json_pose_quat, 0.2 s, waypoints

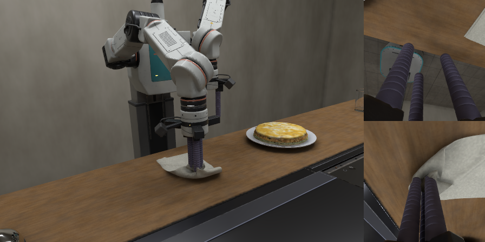R 808 -288 34, 2 0 -100, -82 -58 -2, 9. L 619 -110 100, 0 0 -100, 50 -86 0, 51. Camera 1353 -635 360, -83 47 -29, 51 86 -5
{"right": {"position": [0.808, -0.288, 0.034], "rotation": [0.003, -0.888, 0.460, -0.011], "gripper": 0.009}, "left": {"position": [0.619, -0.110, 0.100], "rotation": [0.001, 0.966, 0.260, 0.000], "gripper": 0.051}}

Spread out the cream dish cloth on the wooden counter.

{"right": {"position": [0.808, -0.289, 0.034], "gripper": 0.005}, "left": {"position": [0.630, -0.129, 0.093], "rotation": [0.028, 0.957, 0.290, 0.014], "gripper": 0.044}}
